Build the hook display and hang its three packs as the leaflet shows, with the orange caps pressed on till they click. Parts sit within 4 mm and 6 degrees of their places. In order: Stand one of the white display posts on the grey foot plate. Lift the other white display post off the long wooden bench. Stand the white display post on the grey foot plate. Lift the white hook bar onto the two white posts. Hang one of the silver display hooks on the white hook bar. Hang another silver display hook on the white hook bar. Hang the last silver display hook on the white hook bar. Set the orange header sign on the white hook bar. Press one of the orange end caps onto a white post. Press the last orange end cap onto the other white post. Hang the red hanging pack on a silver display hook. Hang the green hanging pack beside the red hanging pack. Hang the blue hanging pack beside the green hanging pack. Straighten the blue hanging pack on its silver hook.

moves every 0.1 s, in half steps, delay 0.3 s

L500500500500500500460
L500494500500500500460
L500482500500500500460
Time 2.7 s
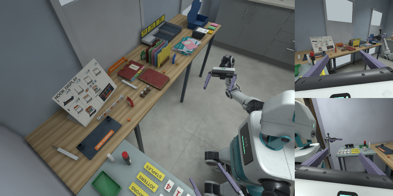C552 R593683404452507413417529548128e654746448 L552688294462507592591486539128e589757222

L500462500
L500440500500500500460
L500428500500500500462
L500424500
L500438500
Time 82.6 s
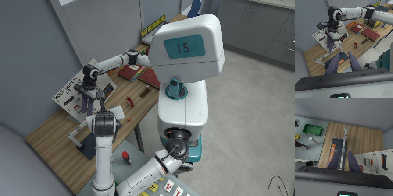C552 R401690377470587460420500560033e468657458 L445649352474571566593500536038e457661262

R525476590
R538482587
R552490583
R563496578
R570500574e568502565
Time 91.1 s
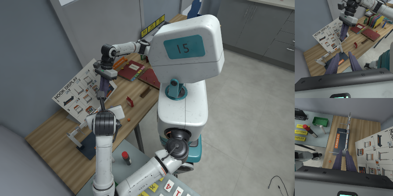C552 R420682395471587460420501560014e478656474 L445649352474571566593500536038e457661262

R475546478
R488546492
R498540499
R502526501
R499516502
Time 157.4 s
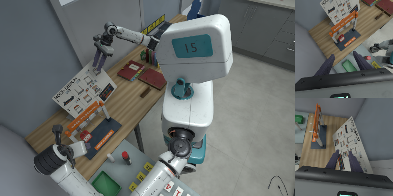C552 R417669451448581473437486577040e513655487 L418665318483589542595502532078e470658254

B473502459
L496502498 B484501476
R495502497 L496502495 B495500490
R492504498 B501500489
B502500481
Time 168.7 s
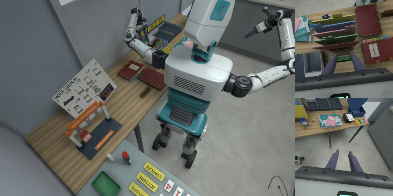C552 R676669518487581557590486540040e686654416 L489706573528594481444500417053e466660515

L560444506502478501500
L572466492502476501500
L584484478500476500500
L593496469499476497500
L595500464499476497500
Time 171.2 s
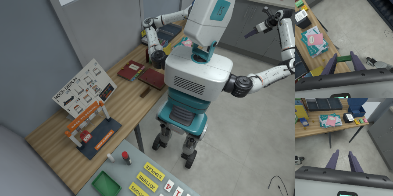C552 R676669518487581557590486540040e686654416 L589685527530594516548500412053e498645526

hold
B499500502
B497500509
B495500520
R497500501 B492500530
L497500501 B489500539
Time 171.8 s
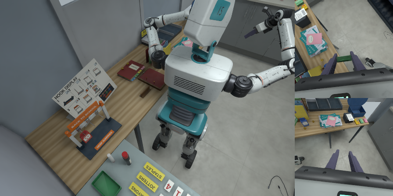C552 R675669519487581557590486541040e685654417 L589685526529594517549500413053e497645525

R497498501 B487499548
L496498498 B485499556
B483499562
R497500501 B482499567
B481499572
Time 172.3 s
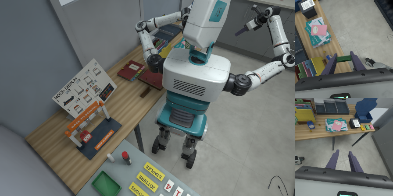C552 R655669530478581554583486554040e679654433 L568685525527594521561500421053e476645508

L500500500 B480498576
B479498577
B479499577
B480499576
B481498574
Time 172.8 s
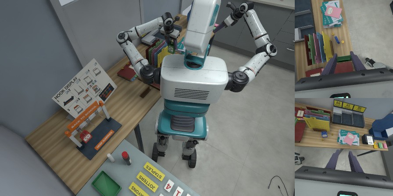C552 R614669544464581546565486575040e663654457 L532685514520594527580500441053e447645472

B481498570
B482499565
B484500559
B487500552
R502502501 B489499543
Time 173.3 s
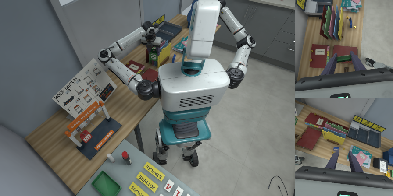C552 R569669544453581534541486590040e642654475 L499685493512594532594500466053e430645429

B491499534
R504500500 L504500502 B493500525
B496500515
R502500501 B498500506
B499500506
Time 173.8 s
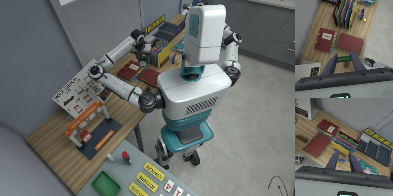C552 R543669539447581526525486596040e628654483 L482685476506594534598500483053e425645404

L502500501 B498500513
B496500522
B494500531
R498500499 B492500539
L498498499 B491500547
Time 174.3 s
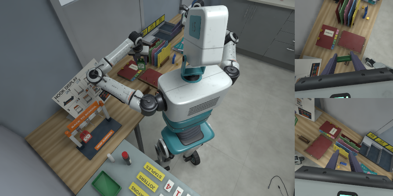C552 R536669537446581523521486597040e623654485 L479685472504594533599500487053e425645397

R498500499 B490499554
L499500497 B488499560
L501500498 B487499565
R498498499 B487499570
B486499574
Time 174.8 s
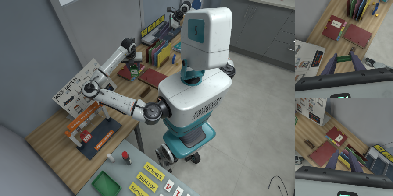C552 R513669529443581515506486599040e609654490 L466685455499594534600500502053e425645375

B485499576
B485499578
B485499579
B485499579
B486499578
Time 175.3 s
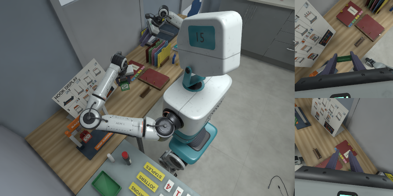C552 R473669502442581497475486596040e572654495 L451685418489594532595500533053e437645324

B486499576
L500500500 B486499572
B487499568
B488499563
B489500557
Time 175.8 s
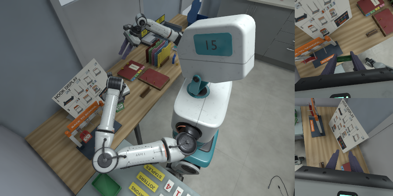C552 R442669465445581479448486584040e539654488 L447685378480594527580500559053e462645285

R502500501 B491500551
B492500544
R501500503 L499500502 B493499536
B495500528
B496500519
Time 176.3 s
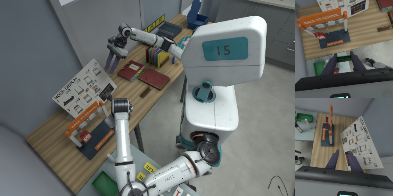C552 R428669433451581468430486570040e518654477 L452685349474594522565500576053e486645262

R499500502 L499500502 B498500510
R501500503
hold
R499502502
L500500500
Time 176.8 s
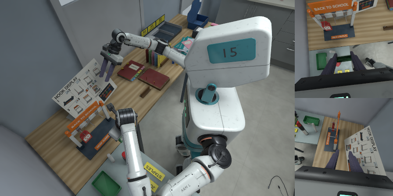C552 R425669421454581464425486564040e513654474 L455685339473594520559500581053e494645257

hold
hold
L494506503
L483514507
L468528515
L455540522
